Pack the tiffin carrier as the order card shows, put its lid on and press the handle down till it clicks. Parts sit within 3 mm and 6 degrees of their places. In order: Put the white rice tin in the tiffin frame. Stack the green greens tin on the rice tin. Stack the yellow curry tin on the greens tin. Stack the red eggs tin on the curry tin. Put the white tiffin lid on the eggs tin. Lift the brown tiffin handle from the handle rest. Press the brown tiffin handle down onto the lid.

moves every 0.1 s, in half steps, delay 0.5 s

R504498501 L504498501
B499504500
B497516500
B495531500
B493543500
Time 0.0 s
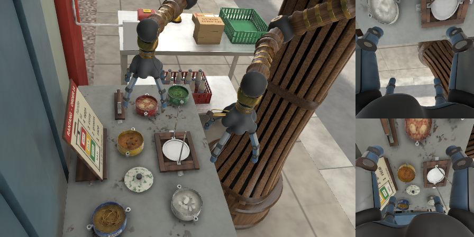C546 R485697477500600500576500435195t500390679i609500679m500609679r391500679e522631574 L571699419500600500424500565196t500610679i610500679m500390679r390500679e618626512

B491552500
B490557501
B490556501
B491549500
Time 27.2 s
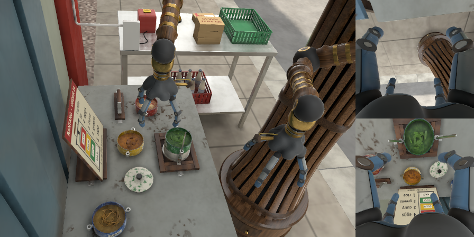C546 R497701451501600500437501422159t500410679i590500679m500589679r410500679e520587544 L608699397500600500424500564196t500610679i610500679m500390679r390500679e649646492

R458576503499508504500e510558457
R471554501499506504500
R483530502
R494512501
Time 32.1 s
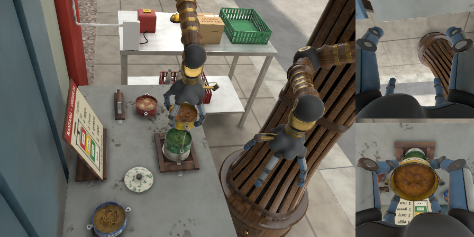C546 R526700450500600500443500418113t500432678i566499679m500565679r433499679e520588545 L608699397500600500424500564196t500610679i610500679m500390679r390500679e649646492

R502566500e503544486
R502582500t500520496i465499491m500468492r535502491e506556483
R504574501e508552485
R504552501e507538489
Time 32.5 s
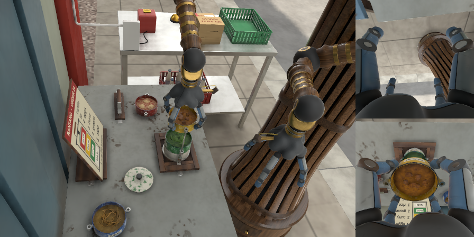C546 R526704449500600500444500417113t500432679i566499679m500565679r433499679e520590544 L608699397500600500424500564196t500610679i610500679m500390679r390500679e649646492

R504532501e504526491
R504518501e503516497
R504506501e502508500
Re500504498
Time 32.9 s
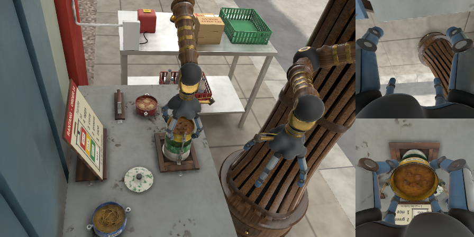C546 R526720449501600500444501417113t500432678i566499679m500565679r433499679e521599541 L608699397500600500424500564196t500610679i610500679m500390679r390500679e649646492

hold
hold
R502498500t500515498i473499495m500475495r527501495
Rt500505499i491500499m500491499r509500499
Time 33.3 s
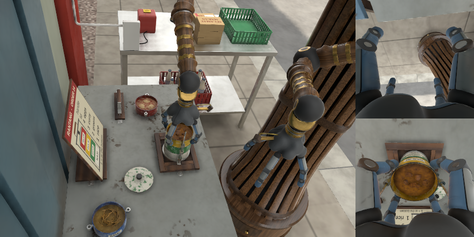C546 R526728449501600500444500417113t500432678i566499679m500565679r433499679e522605539 L608699397500600500424500564196t500610679i610500679m500390679r390500679e649646492

Rt500499500i501500500m500501500r499500500
R502496500t500499500i501500500m500501500r499500500
Rt500499500i501500500m500502500r499500500
R502494500t500498500i501500500m500502500r498500500
R504474501t500495500i506500500m500507500r494501500
R504450501t500490500i513501500m500512500r489501500
R502416499t500486500i516501500m500516500r485501500e491448510
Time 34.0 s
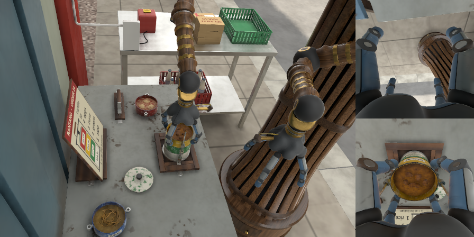C546 R526727449501600500444500417117t500430678i568499679m500567679r431499679e522605539 L608699397500600500424500564196t500610679i610500679m500390679r390500679e649646492

R502390500t500486500i515501500m500516500r485501500e490426516
R495376511e495418530
R487384528e503420542
R464426564500504500500
R444470598500506500500
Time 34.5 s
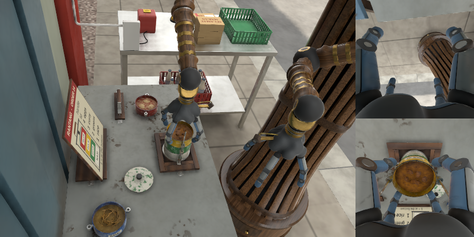C546 R526722449500600500444500417130t500424679i575499679m500574679r425499679e521602541 L608699397500600500424500564196t500610679i610500679m500390679r390500679e649646492

R436496616500506498500e537482595
R433506618500506498500e539484587
R435518612502506500500e536494572
R440534605502506500500e535512562
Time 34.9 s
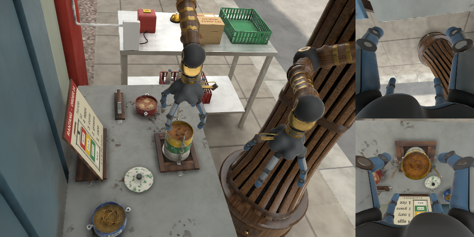C546 R524698452500600500444499417159t500410679i589500679m500589679r411500679e520584547 L608699397500600500424500564196t500610679i610500679m500390679r390500679e649646492

R447562594502506500500e528532546
R454586584500506500500e520548527
R458600574500506502500
R461604571501506502500
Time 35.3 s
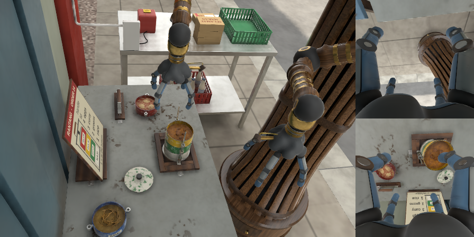C546 R510695475500600499441500420159t500410679i589500679m500589679r411500679e528579568 L608699397500600500424500564196t500610679i610500679m500390679r390500679e649646492

R464602567501506502500
R466596564501506502500e513564499
R473578553e508550494
R481554537499504504500e504536493
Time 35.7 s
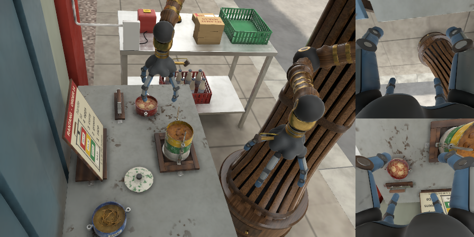C546 R498708496501600500437500422159t500410679i589500679m500589679r411500679e534585578 L608699397500600500423500564196t500610679i610500679m500390679r390500679e648646491

R491530520e505524497
R498512510
hold
R502498499502500500500
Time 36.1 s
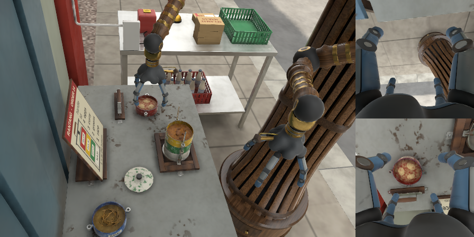C546 R489731511501600500434501425159t500410679i589500679m500589679r411500679e538599580 L608699397500600500424500564196t500610679i610500679m500390679r390500679e649646492

hold
hold
R502520499t500507500i498500500m500497500r502500500
R502542499t500513500i492500500m500492500r508500500
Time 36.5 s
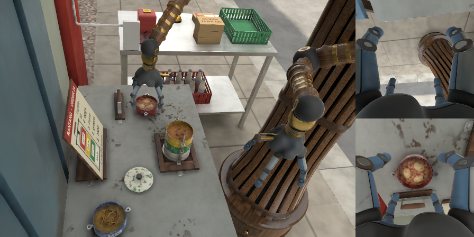C546 R485739517500600499433500426159t500410679i589500679m500589679r411500679e539604580 L608699397500600500424500564196t500610679i610500679m500390679r390500679e648646491

R502554499t500514500i489500500m500488500r512500500
R500550500t500507500i489500500m500488500r512500500
R502536499t500503500i489500500m500488500r512500500
R504518501t500502500i488500500m500488500r512500500
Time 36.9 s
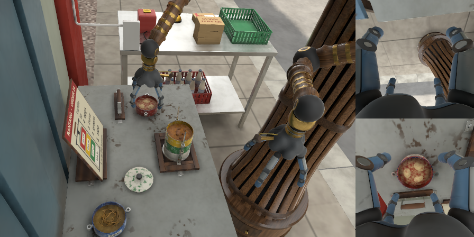C546 R485739517500600500433500426159t500410679i589500679m500589679r411500679e539604579 L608699397500600500424500564196t500610679i610500679m500390679r390500679e649646491

Rt500504500i488500500m500489500r511500500
R504498501t500506500i495500500m500495500r505500500
Rt500510500i500500499m500501500r500499500
Rt500506499i488500498m500488498r512500498
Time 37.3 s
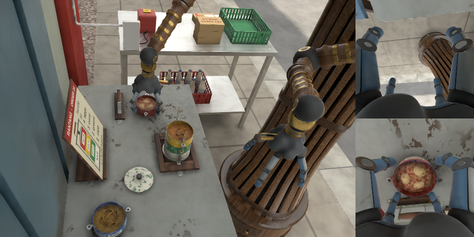C546 R485750516501600500433501426134t500424679i579500679m500578679r422500679e539613576 L608699397500600500424500564196t500610679i610500679m500390679r390500679e649646492

Rt500516497i469500493m500470493r531500493
R502494499t500528493i453500486m500452485r547500485
R502476500t500531493i451501484m500452484r549501484e494484501
R502454499t500529493i454502486m500456486r546501485e494468509
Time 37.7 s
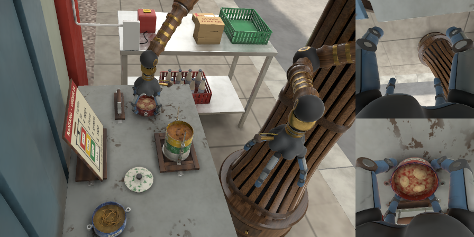C546 R485753516500600500433500426120t500428679i569500679m500568679r432500679e540615575 L608699397500600500424500564196t500610679i610500679m500390679r390500679e649646492

R506424491t500526494i458502488m500460488r543502487e494452517
R515400481500498500500t500524495i460501489m500462489r540502489e495440521
R525390465500496500500t500522496i462501490m500464490r538502490e490434514
R535392447500496500500i464501491m501465491r537502490e486434505
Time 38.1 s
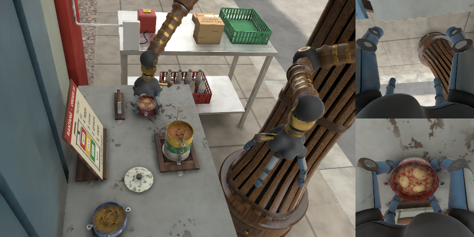C546 R485752516500600500433500426113t500432678i566499678m500565678r434499678e540615575 L608699397500600500424500564196t500610679i610500679m500390679r390500679e649646492

R539396437500496498500t500521496m501466491r536502491e484440496
R540398435499494498500i465501491e484444490
R540398433499494498500r535502491e484442488
R542398434500494498500e483444484
